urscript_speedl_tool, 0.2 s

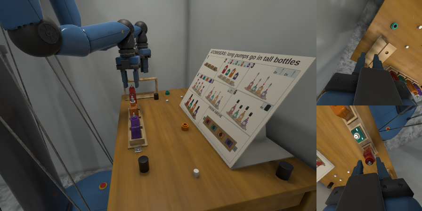R -132 180 665, 0 100 0, -99 0 13, 41. L -92 163 917, 0 100 0, 55 0 -84, 26. Base. Camera 315, -2 40 92, 100 5 0

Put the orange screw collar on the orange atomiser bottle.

speedl(in_tool([0.026, -0.051, -0.097, 0.00, -0.01, -0.88]), a=5) # right
rq_move(145) # right
speedl(in_tool([0.000, 0.000, 0.000, 0.00, 0.00, 0.00]), a=5) # left
rq_move(185) # left
set_base([0.000, 0.000, 0.00])
